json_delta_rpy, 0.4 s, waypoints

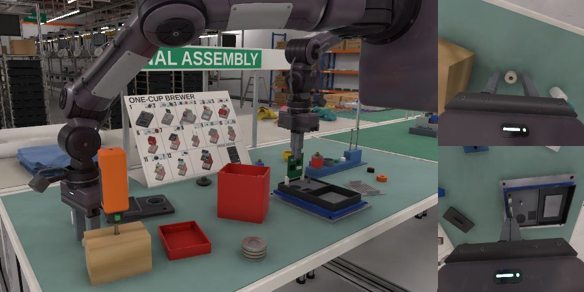R 371 -3 119, 0 0 -100, -100 1 0, 1. L 429 576 14, 0 0 -100, 99 17 0, 47. Base. Camera -271 778 374, 77 -60 -23, -61 -79 1

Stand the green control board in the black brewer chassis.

{"right": {"position": {"x": 0.2, "y": 0.4, "z": -2.5}, "rotation": {"roll": 0.4, "pitch": 0.0, "yaw": 0.0}}}
